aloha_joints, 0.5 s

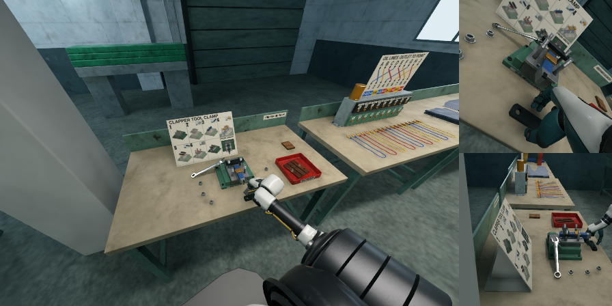R joints -12 34 105 17 -58 28, 399 -412 876, 0 1 -100, 97 -26 -1, 42, tips 15 18 125, 24 75 125, 6 76 125, -10 40 66, -21 39 60. Torso joints 456. Base. Camera 62 -50 1568, 65 -41 -65, -53 -85 0
[-0.202, 0.599, 1.838, 0.302, -1.008, 0.491, 0.44, 0.015, 0.018, 0.125, 0.024, 0.075, 0.125, 0.006, 0.076, 0.125, -0.010, 0.040, 0.066, -0.021, 0.039, 0.060, 0.456, 0.000, 0.000, 0.000]

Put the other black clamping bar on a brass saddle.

[-0.194, 0.569, 1.802, 0.275, -0.983, 0.469, 0.41, 0.015, 0.021, 0.125, 0.024, 0.072, 0.125, 0.006, 0.073, 0.125, -0.010, 0.040, 0.066, -0.021, 0.039, 0.060, 0.456, 0.000, 0.000, 0.000]
